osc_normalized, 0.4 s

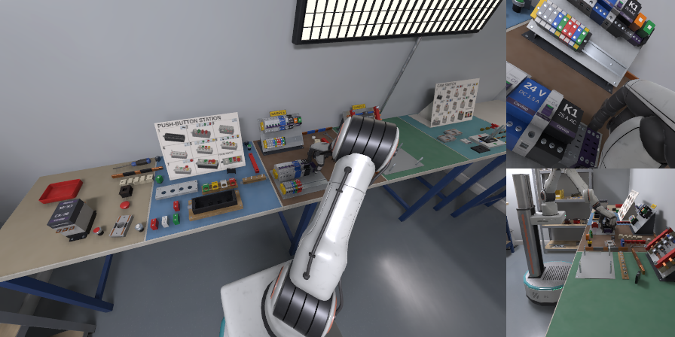R 601 -429 878, 1 1 -100, 99 -13 1, 31, tips 20 30 176, 25 102 178, 9 64 89, -14 61 80, -31 59 73. Base. Head -19 45. Camera 18 129 1588, 67 -23 -71, -32 -95 0

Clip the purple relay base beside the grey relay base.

[-0.008, 0.008, -0.088, 0.000, 0.000, 0.000, 0.76, 0.000, 0.000, 0.000, 0.000, 0.000, 0.000, 0.000, 0.000, 0.000, 0.000, 0.000, 0.000, 0.000, 0.000, 0.000, 0.000, 0.000, 0.000, 0.000, 0.000]
